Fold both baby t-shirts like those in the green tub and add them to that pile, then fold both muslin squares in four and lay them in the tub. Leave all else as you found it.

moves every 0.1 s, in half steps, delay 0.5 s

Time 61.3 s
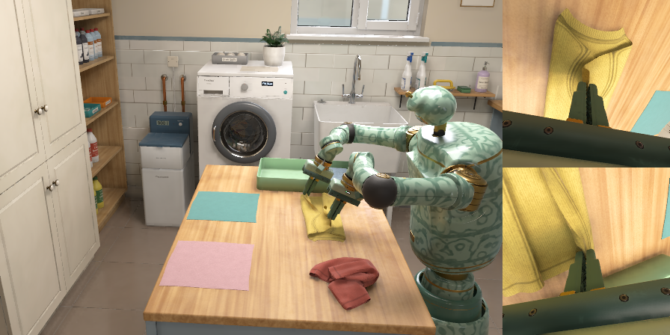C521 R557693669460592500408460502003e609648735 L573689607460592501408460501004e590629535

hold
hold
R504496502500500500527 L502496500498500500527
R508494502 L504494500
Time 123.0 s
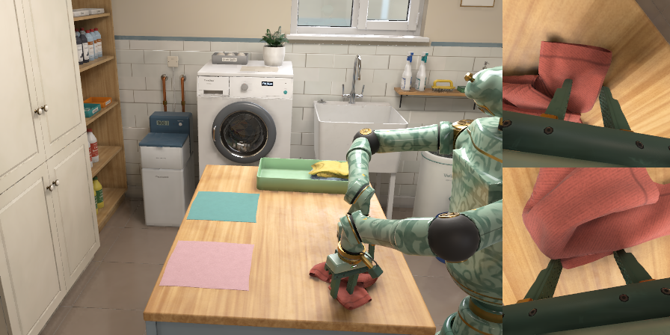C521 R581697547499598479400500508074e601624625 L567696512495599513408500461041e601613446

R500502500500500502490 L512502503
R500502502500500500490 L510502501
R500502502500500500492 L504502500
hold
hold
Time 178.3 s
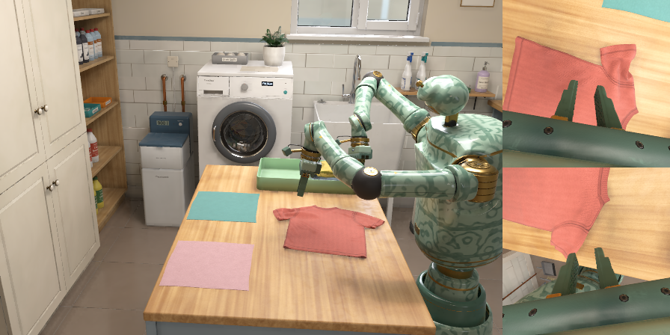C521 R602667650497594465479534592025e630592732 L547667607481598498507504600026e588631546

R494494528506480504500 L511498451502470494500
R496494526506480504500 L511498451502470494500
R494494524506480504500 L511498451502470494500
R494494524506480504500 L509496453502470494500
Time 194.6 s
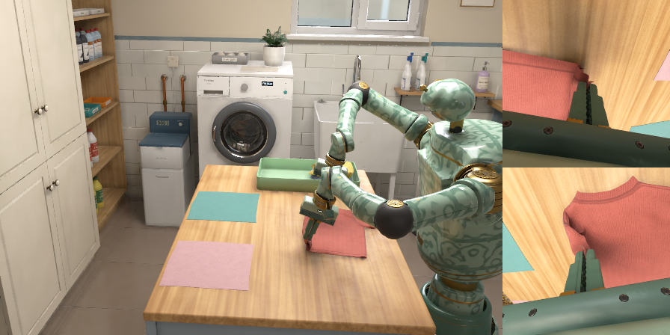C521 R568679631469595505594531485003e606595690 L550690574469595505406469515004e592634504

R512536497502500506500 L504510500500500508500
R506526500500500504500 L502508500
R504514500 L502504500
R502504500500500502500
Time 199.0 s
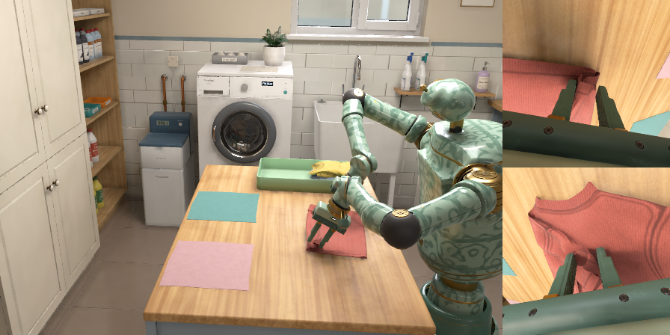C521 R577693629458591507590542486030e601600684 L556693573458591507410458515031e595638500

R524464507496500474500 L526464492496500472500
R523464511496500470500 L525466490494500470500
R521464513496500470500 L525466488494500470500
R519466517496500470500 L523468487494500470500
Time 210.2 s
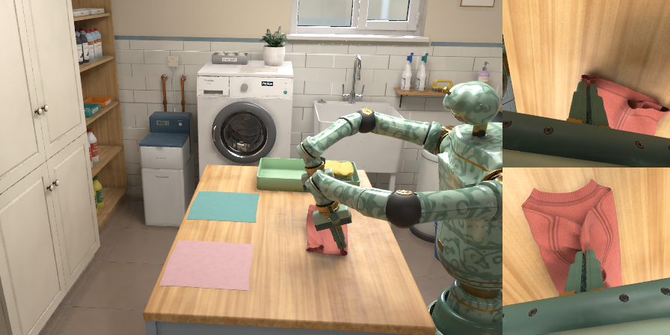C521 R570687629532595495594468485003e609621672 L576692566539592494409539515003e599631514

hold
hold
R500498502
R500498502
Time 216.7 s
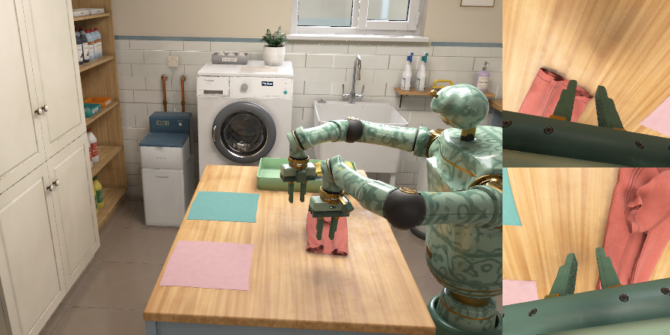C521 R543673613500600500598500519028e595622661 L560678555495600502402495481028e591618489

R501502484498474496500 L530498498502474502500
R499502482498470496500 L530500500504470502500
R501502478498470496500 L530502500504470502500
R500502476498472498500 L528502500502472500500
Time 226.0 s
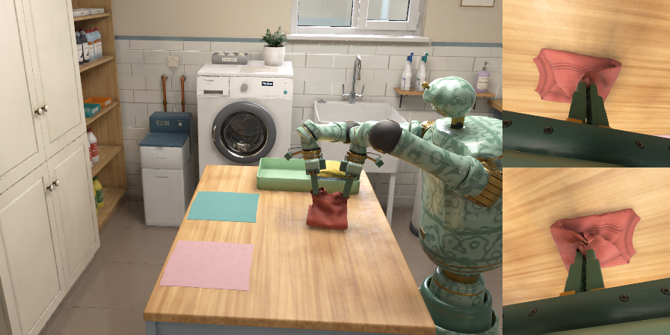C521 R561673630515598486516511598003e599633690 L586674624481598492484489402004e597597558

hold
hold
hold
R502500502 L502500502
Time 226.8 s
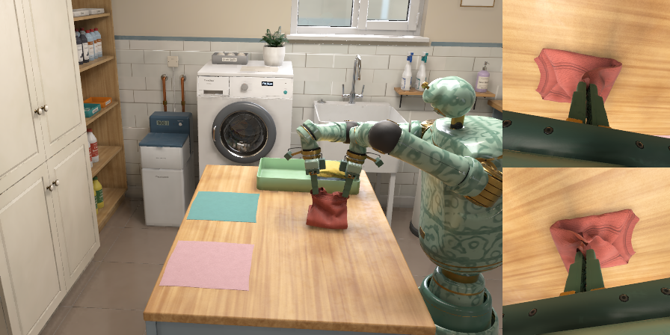C521 R561673630515598487516511598003e599633690 L586674623481598493484490402004e597597558

R507538538482500503500 L509538538482500503500
R506542532482500503500 L508544532482500503500
R506546524482500503500e516530523 L506546526482500505500e510540563
R503548520482500501500e530554528 L503548520484500505500e503556550
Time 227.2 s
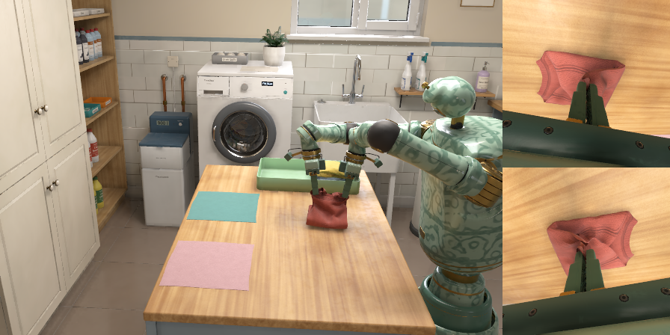C521 R562676634514597481516517597003e601638696 L587677627481597487484484403004e597598567

R503540514484500503500 L503540512488500503500e498556530
R503532508490500503500 L502530504490500501500e497546518
R500512500 L502514502e498524506
hold
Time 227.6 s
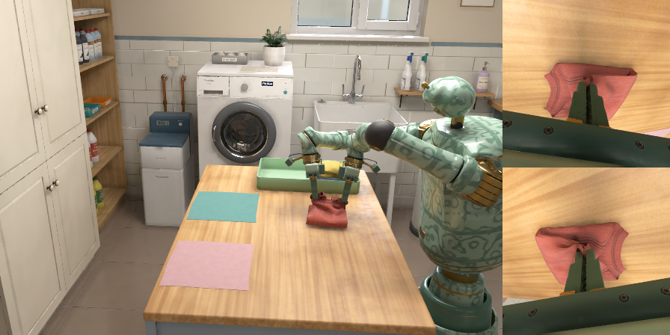C521 R563686641513594468515530594003e608648706 L588686634478594473485469406004e600605583

hold
hold
R502494506498500500535 L502494504500500500534
R503490512 L503490510e502504506
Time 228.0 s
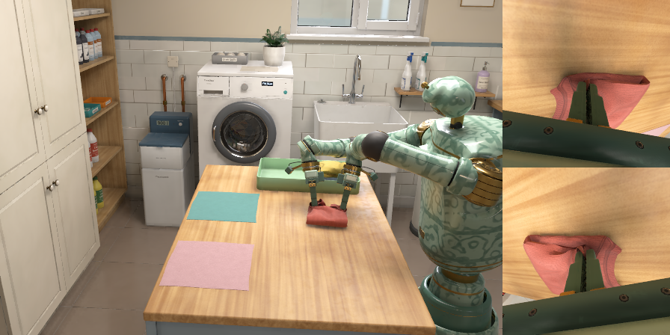C521 R563693643512591461514537592003e612656709 L588693636477591466485463408004e600615588

R503488514 L503488514e500512506
R503488512 L503488512e500510504
R503492508 L503492508
R502496502
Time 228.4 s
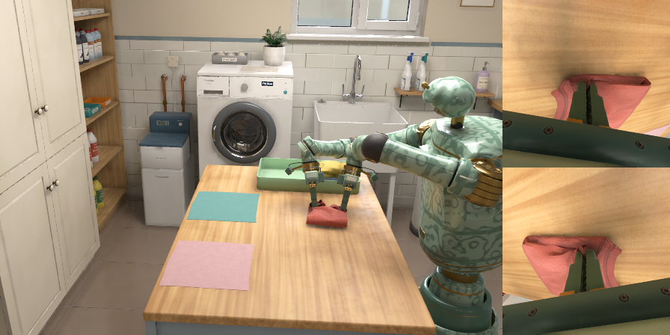C521 R564692643512591461514538592003e612656709 L588692637477591467485463408028e600615588

hold
hold
hold
hold
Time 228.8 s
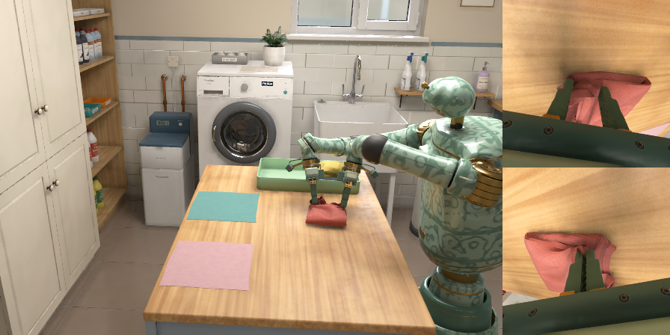C521 R564690646511591461514538591018e613655711 L589691639477591467485463408038e600617589

R502502502508500499500 L500502500506500500500
R502504506516500497500 L500504504514500499500
R503504512522500497500 L503504512522500497500
R503506520528500496500 L505504522528500494500
R506506530530500496500 L506504532530500494500
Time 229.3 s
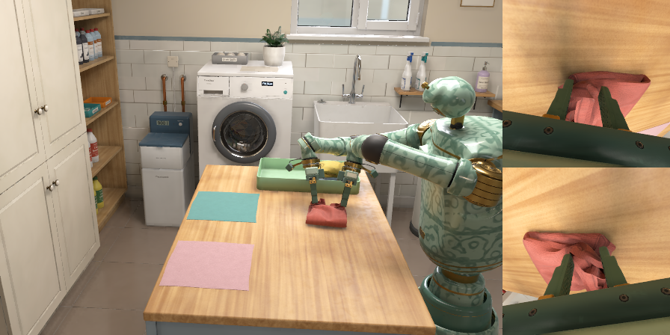C521 R564690646511591460514538591038e613655711 L589691639477591467485463408038e600617589

R507504540528500496500 L506504538528500496500
R507502548522500497500 L509502546522500497500
R509498547516500497500 L509500547516500497500
R509484540512500499500 L509486540512500499500
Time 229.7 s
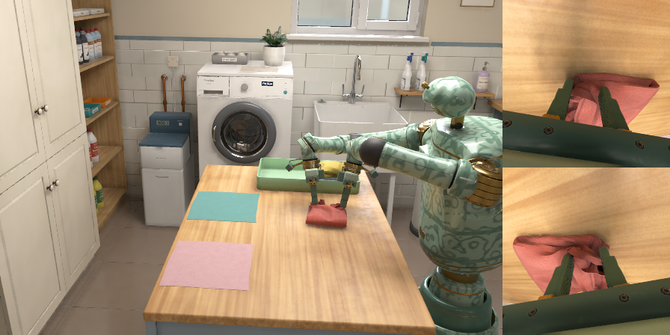C521 R564692648514596476515522596038e610651709 L589692642480596481485478404038e597619583

R506470530510500499500 L508470530510500499500
R503458516 L503458516508500499500
R502454504504500498500 L502454504
R502454494 L500452494
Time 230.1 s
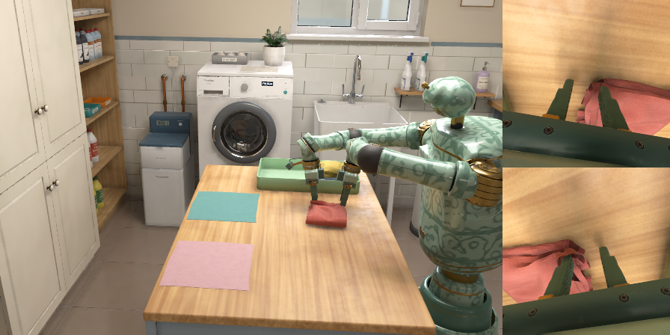C521 R566692658516598492516505599038e609646711 L591693652483598497485494401038e596623583

R499456486 L499454486
R499462484 L499462484
R499472484 L499474484
R499484490 L499486490
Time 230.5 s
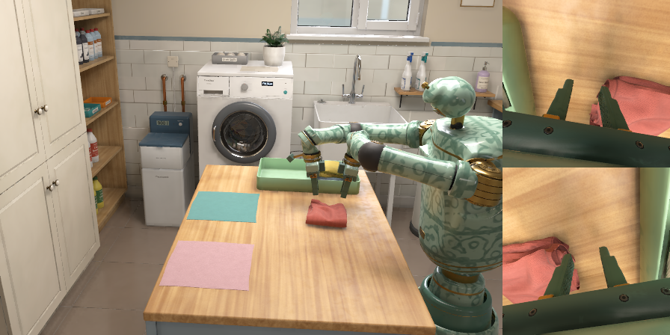C521 R567684662517599497516500599038e609639713 L591685656483598503485500401038e597619583

hold
hold
R497496484 L499496484500502500503
R494492466500502500500 L496492466e488500465
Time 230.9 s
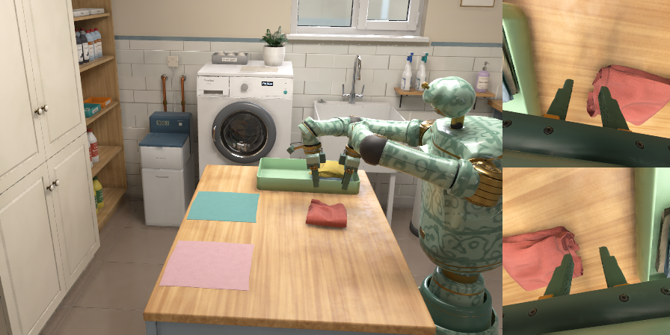C521 R566676659517598497516500599038e607633711 L591677653483598503485500401038e596613580

R489492449500504500500 L490492447500504500500
R486492439500506500500 L490494435500506500500
R486494435500506500500 L489494431500506500500
R488498433500506502500 L489496431500506500500
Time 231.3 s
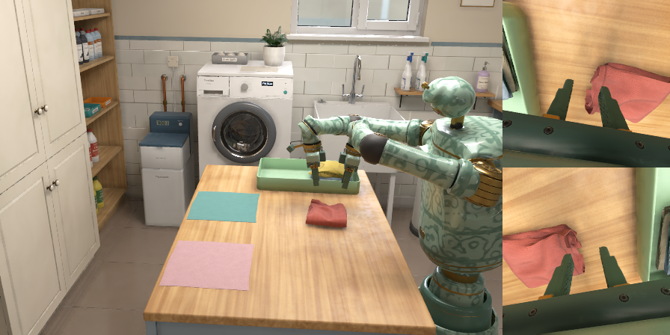C521 R566675658517598497516500599038e606632709 L591676651483598503484500401041e596613578

R488502433 L489502431
R488506433 L487506429
R488514433 L487514429e497514430
R488522433 L487524429498500500500e498526434
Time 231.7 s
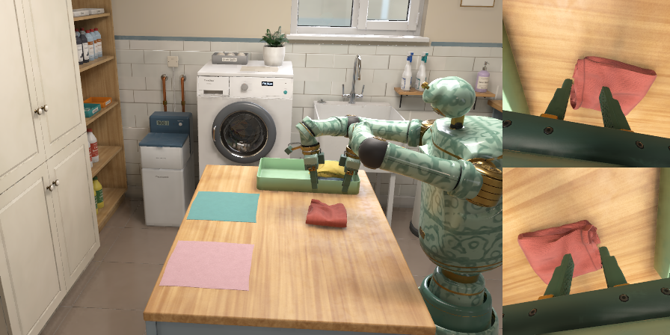C521 R562674643518598496520500598038e602630699 L588674636483598504479501402041e592612564

R490530441 L490530439
R493536452 L493536452
R496536468 L496536468
R499532484 L499532482
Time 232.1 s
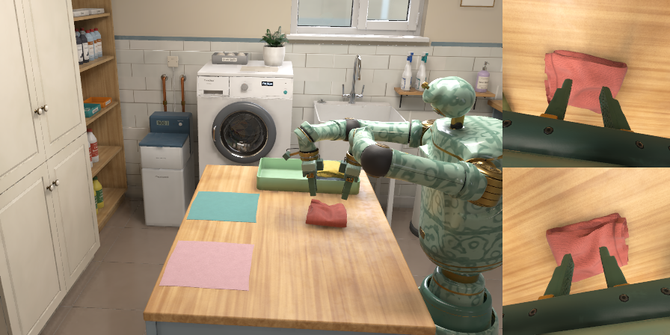C521 R559676630517598497521500598038e598631684 L586676622483598505478501402041e591614548

R500520494 L502520494
hold
hold
hold
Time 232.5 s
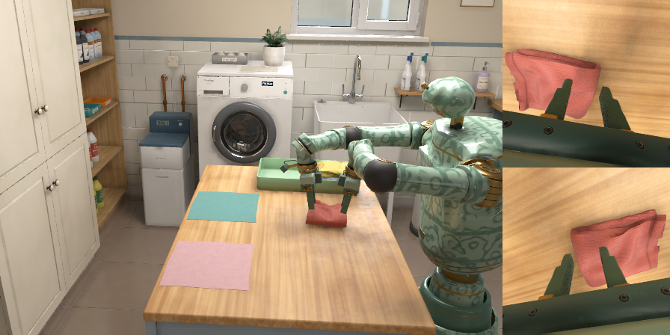C521 R557683619517598497521500598038e597635673 L584684611483598504478500402041e591620537

R502504500 L500504500
R500510500 L500510500
R500516498 L500516500
R502520498 L500520500
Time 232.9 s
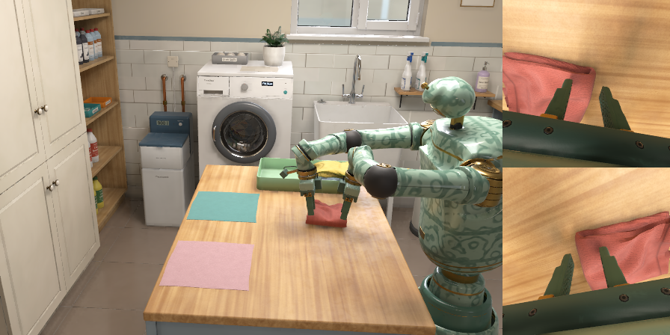C521 R557686618517599496521500598038e597637673 L584686610483599504478500402041e591621537

R502522498 L502522500
R500522498 L502522500
R500522500 L502522500
R500520500 L500522500
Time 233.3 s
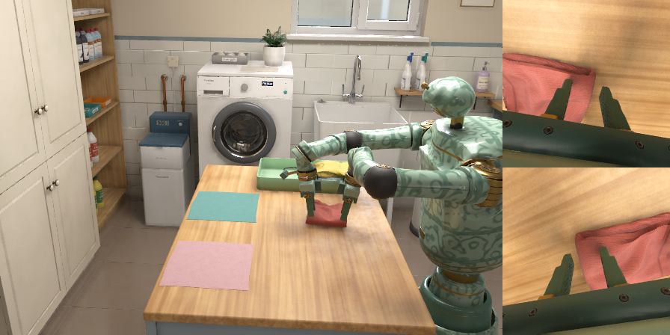C521 R557688618517598496521500598038e597639672 L584689610483599504478500402041e591623537

R500518500 L500518500
R502512500 L502512500
R502506500500502500503
hold
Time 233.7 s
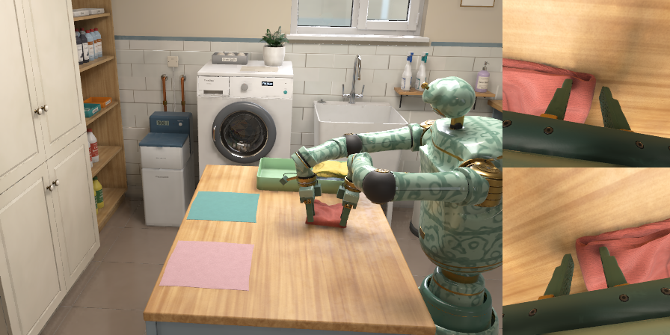C521 R557693618517598496521500598038e598642672 L584694610483599504478500402041e590626537

R500504500500500500503 L500504498
hold
hold
hold
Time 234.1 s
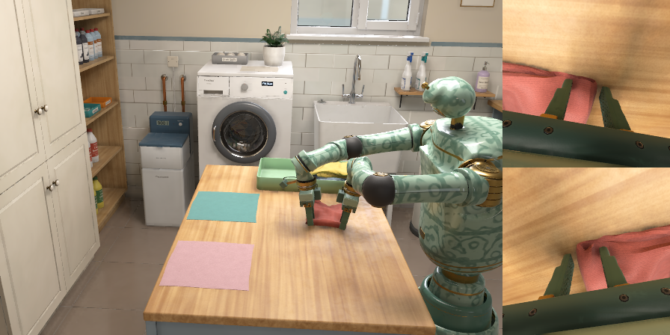C521 R557695618517599497522500598038e598643671 L584696610483598504478500402041e590628537

hold
R503504508498500500491 L502504506498500500491
R503504514 L503504512
L503504508
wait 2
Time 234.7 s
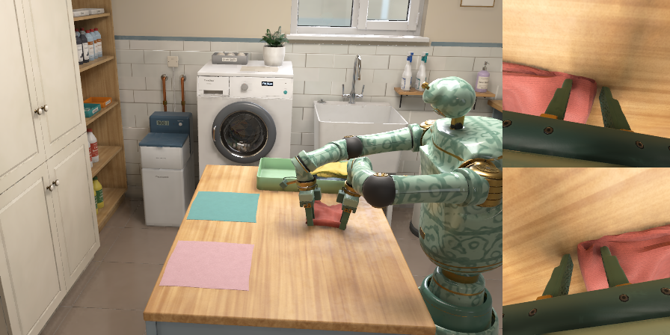C521 R557695618517599497522499598041e598643671 L584696610483598504478501402041e590628537

hold
hold
R503504508500500500490 L502504506500500498490
R503504514500500500490 L503504512500500498490
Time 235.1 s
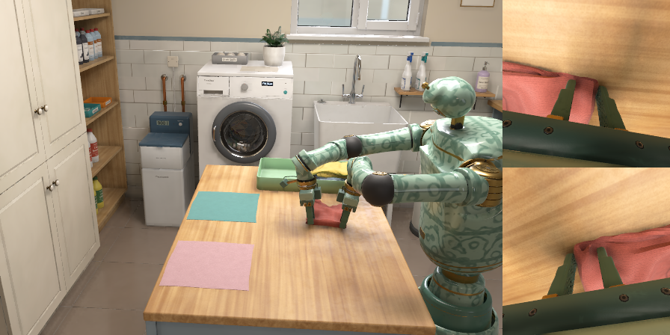C521 R557695619517599496522500598032e598643673 L584696612483598504479500402032e590628539

R503504512500500500490 L503504510498500500494
R502504504500500500496
R500506502
hold
hold
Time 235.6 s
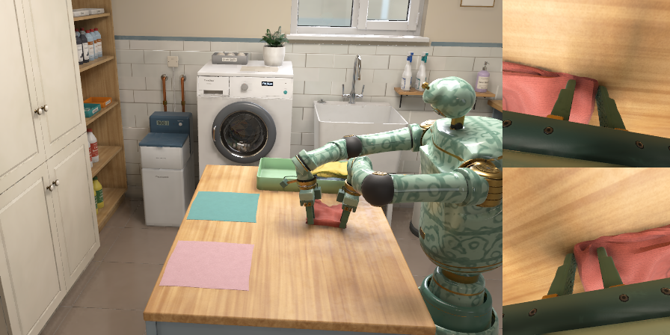C521 R558695620517599496522500598022e598644675 L584696612483598504478501402022e590628540

hold
hold
hold
R500504504500500500491 L502504502500500500491
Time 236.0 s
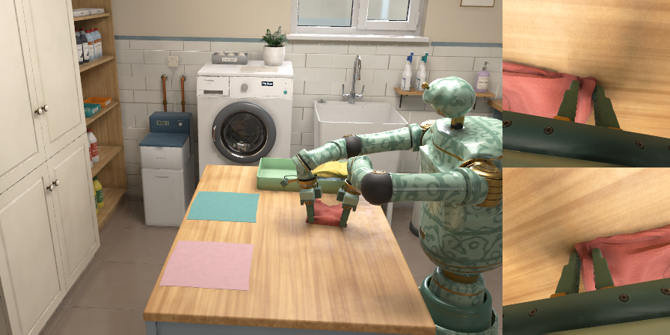C521 R558695621517599496522500598019e598644675 L585696613483598504479500402022e590628541

R502504506500500500491 L502504504500500500491
R502506506500500498494 L500504504500500498495
R500506504500500498495 L500504502500500498495
R500504500500500500500
hold
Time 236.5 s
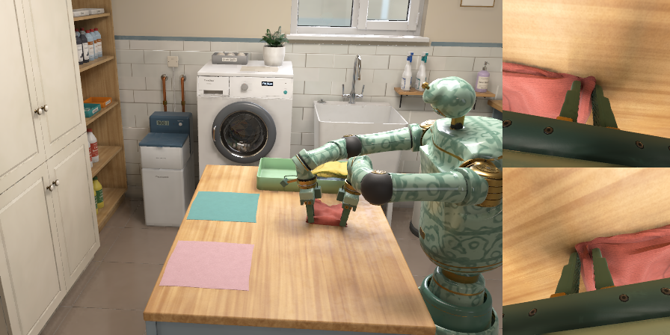C521 R558695621517599496522500598011e598644675 L585696614483598504479500402010e590628541

hold
hold
hold
R502494504 L502492502
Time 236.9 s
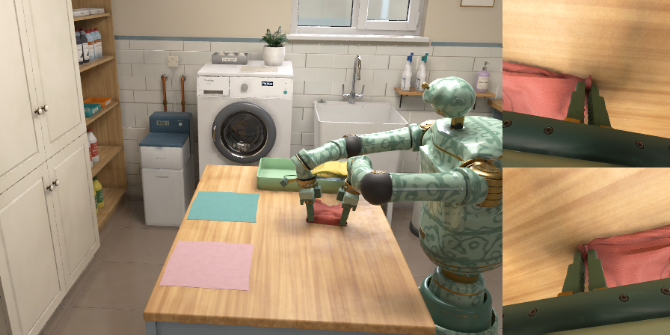C521 R558695621517598496522500598007e598644676 L585696614483598504479501402007e590628541

R502478506 L502478504
R503462512 L505460510
R503448516 L505448514
R503444518 L505444518
R503446520 L505446520e503468518
R505448522 L505448522
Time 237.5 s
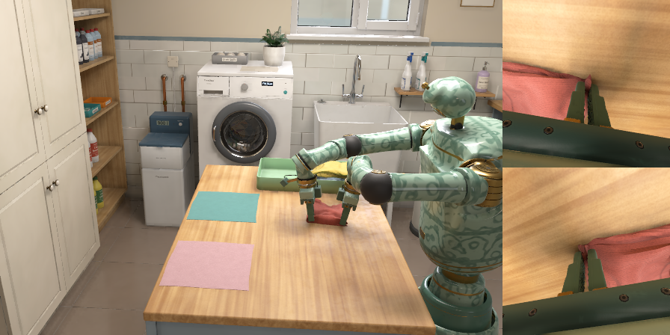C521 R558694622517598496522500598007e598642677 L585695614483598504479501402007e590626541

R506448524 L506448524
R506448526 L506448526
R506450528 L508450528
R506452532 L508452530500502500500
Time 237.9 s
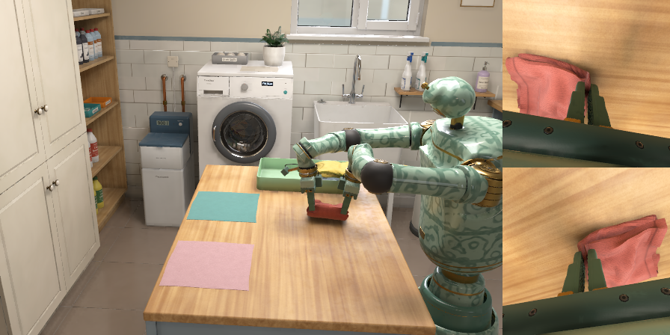C521 R558683625517599496522500598007e598635681 L585684618483598504479501402007e590618545

R506454532 L506454532
R506464526 L506464526
R503472520 L505472520
R501486510 L503486510500500500500
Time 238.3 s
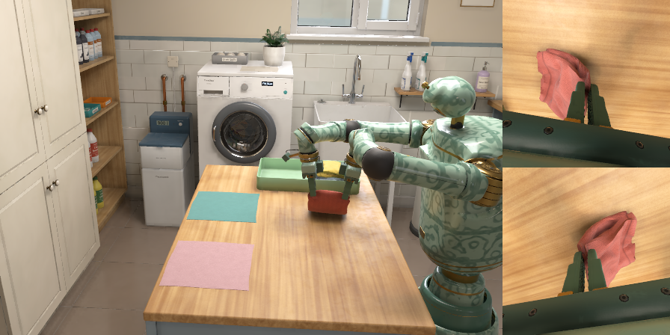C521 R559672631517599496522501598007e598628686 L586672623483598504479500402007e592610550

L502496502
hold
hold
R502498500
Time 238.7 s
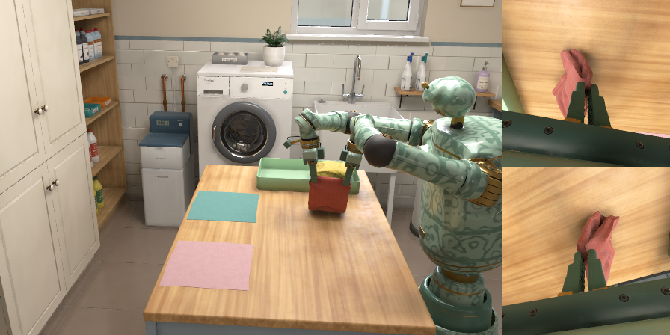C521 R561662637517599496522501598007e600622691 L587663630483598504478500402007e594604556

hold
R502492500 L502492500e504486502
R502478500e506476496 L502478500e514460501
R504462500e511460491 L504462500500500502500e524438502
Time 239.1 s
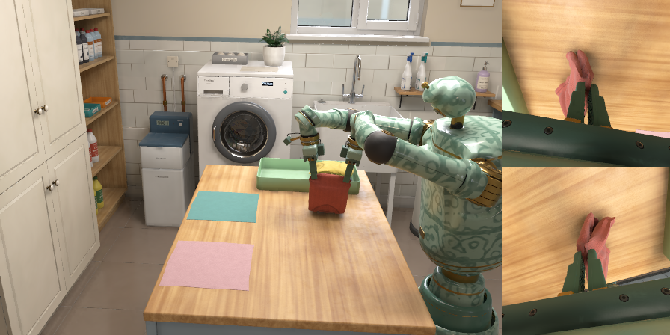C521 R560662638517598496522500598007e600622691 L587662630483599504478500402007e594604556

R504450500500500502500e513450489 L506452500e526428502
R502444500e513446487 L504446500e528428502
R500448500e511450487 L502448500e524438502
R500462500e509462489 L500460500e516454501
R500464500e509464489 L500462500e514458501
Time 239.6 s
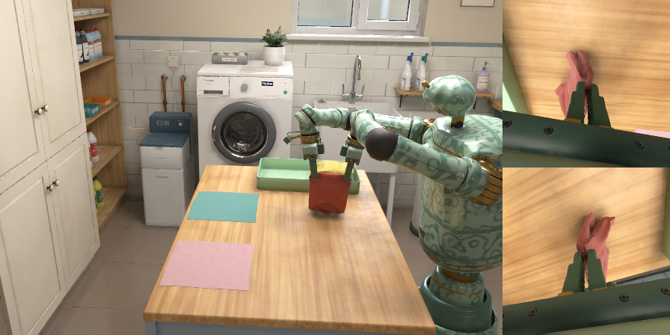C521 R561657638517598496522500598007e601616690 L587658630483598504478500402007e597596556

R502464500e509464489 L502464500e514458501
R502462500e509462487 L502462500e514458501
R500458500e509460485 L500458500e514454501
R500458500e509462485 L500458500e514454503
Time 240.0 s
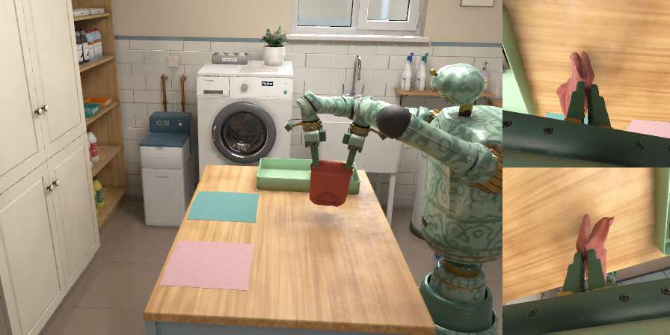C521 R561647638517599496522500598007e604606688 L588648630482598504478500402007e602582557

R498466500e509466485 L500466500e512458503
R498482500500500500500e505478488 L500480500e508470503
Re502492494 L500494500500500498500e504486502
hold
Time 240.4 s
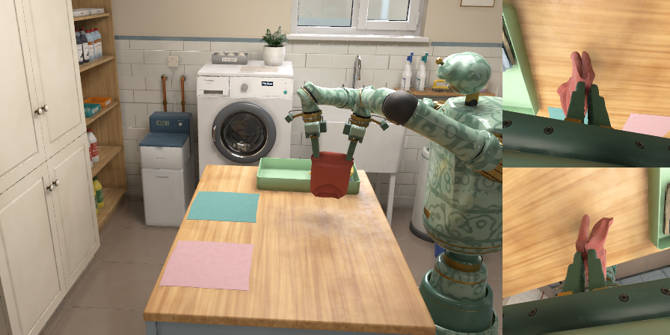C521 R561637638517599496522500598007e606597685 L587638630482598504478500402007e605572557

hold
hold
hold
hold
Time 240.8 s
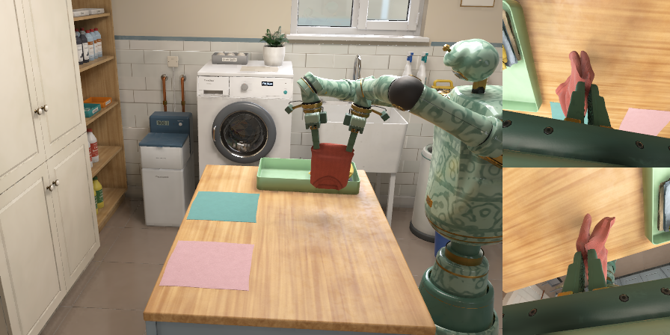C521 R561633638517598496522500598007e608592683 L587633630483598504478500402007e607566558

hold
hold
hold
R500498500500506500500 L500498494500506500500
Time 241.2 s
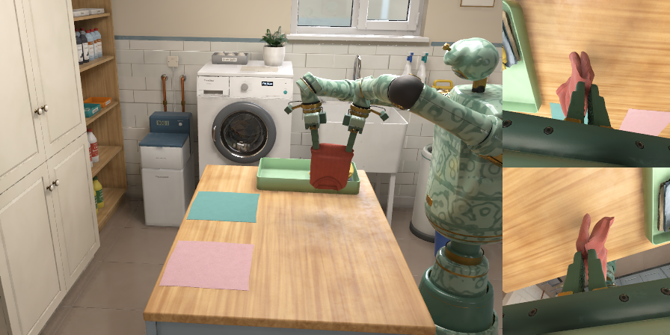C521 R561633638517598496522500598007e607592683 L587634630483599504478500402007e607566558

R498498500500512500500 L493498488500512500500
R494498500500520500500 L489498483502520500500
R492498501500526500500 L485498479502526500500
R494498500500528500500 L482496477500528502500
R494498502500526500500 L482498477498528502500
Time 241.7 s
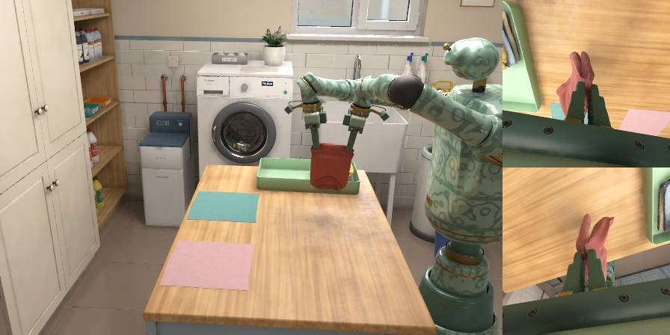C521 R560633638517598496524500597007e608592683 L587634630483599504476500403007e607566557

R496498502500526500500 L481498479500526500500
R496498500500528500500 L481498479500526500500
R496498498500528500500 L480496477500528500500
R496496498500528500500 L481498479500528500500
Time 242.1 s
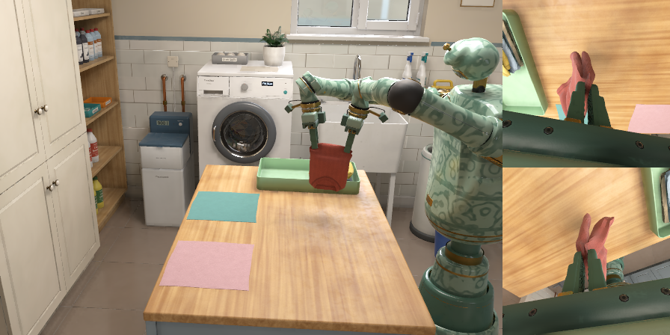C521 R559633638516598493538500592007e608592684 L584634626484599507462501408007e605569551

R498496498500526500500 L479498479500526502500
R498498500500526500500 L479498479500526502500
R498498498500528500500 L479498481500528500500
R500498496500528500500 L477498481500528500500
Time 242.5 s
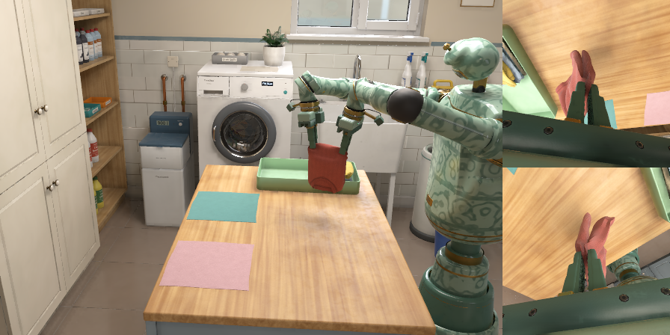C521 R558633638514598490557500582007e608591685 L580633621486599510443500418007e603574545

R500498496500526500500 L477498481500526500500
R500498496500528500500 L477498481500528502500
R500498496500528500500 L477498483500528502500
R502498496500528500500 L477498483498528500500
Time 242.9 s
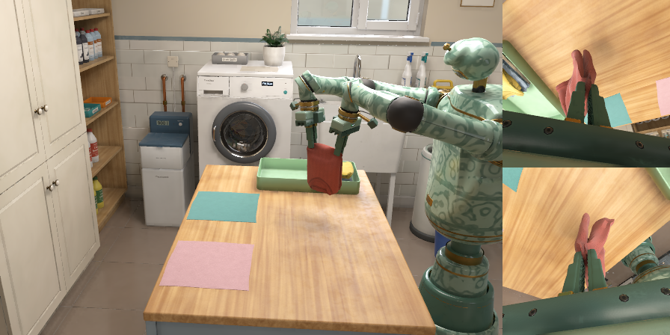C521 R557632638512598487575500567007e608590686 L574633616489598513425500433007e602579540

R502498496500528500500 L477498485498528500500
R502498494500526500500 L477498485500526502500
R501498492500526500500 L475498486500526502500
R501498492500528500500 L475496486500528500500
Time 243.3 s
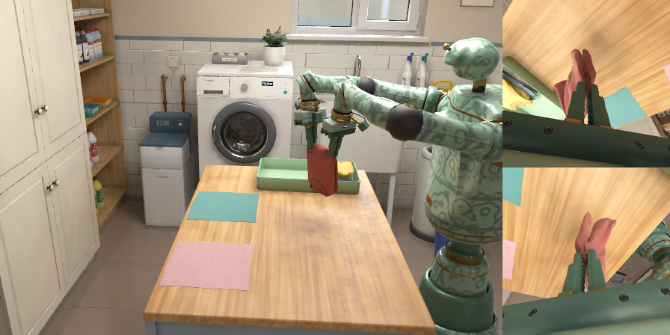C521 R556632637509598485585500552006e609589688 L569633612491598515414500448006e602583537

R501498492500528500500 L475498488500528500500
R499498492500528500500 L475498488500528502500
R501498490500526500500 L475498490500526502500
R503498490500526500500 L477498489500526502500
